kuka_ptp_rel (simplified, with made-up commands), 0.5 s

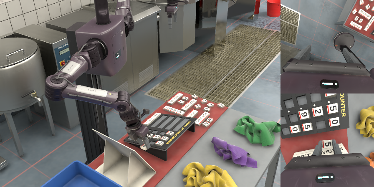R joints 98 94 -116 116 -56 -5 -141, 402 -390 106, 26 15 -95, 91 -37 19, 33. L joints 20 142 -15 115 -77 48 105, 309 457 404, 0 0 -100, 0 -100 0, 110. Torso joints 786. Base. Camera 852 -1497 1145, -32 78 -53, 94 35 -6

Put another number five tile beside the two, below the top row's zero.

R: PTP_REL {A1 -3.39, A2 -4.62, A3 -0.04, A4 9.84, A5 5.07, A6 -13.04, A7 5.74}
R: GRIP(24.2)
L: PTP_REL {A1 0.20, A2 0.05, A3 0.02, A4 0.18, A5 -0.06, A6 0.03, A7 0.07}
